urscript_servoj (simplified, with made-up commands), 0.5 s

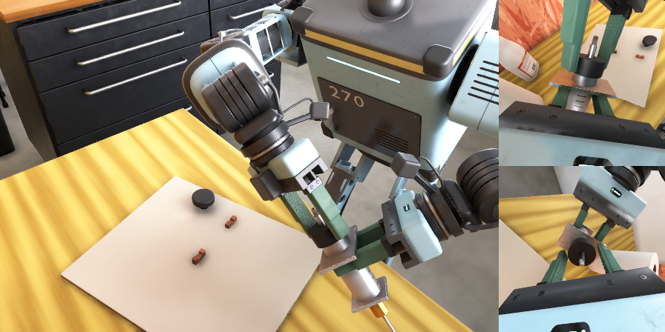R joints 122 -10 -68 43 -73 75 -116, 578 187 207, -5 70 -71, 22 71 68, 57. L joints -37 116 68 111 103 -34 152, 577 220 171, 57 -58 -57, -82 -44 -37, 38. Torso joints 413. Base. Camera 947 381 648, -58 -51 -63, -66 75 -1
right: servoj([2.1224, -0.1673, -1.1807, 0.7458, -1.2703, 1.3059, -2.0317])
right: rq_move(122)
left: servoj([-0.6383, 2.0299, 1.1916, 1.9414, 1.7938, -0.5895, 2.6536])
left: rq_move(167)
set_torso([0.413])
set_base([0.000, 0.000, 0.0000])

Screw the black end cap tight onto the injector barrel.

right: servoj([2.1093, -0.1721, -1.1424, 0.7475, -1.3118, 1.3218, -2.7585])
left: servoj([-0.6362, 2.0292, 1.1920, 1.9429, 1.7924, -0.5908, 2.6554])
left: rq_move(189)
set_base([0.000, 0.000, -0.0001])
